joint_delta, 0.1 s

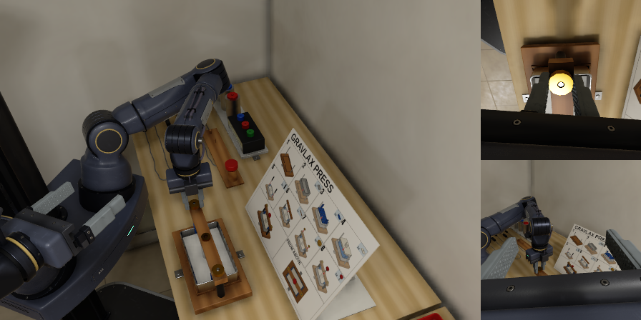R joints -16 -6 -33 102 62 94 66, 357 -175 497, 14 99 -7, 97 -13 19, 110. L joints 46 64 90 127 -73 95 -159, 337 154 134, 0 1 -100, 84 54 1, 28. Torso joints 579. Base. Camera 774 -526 993, -30 68 -67, 93 36 -5

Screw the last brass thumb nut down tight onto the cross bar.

L499482487499508481614510 B500500500
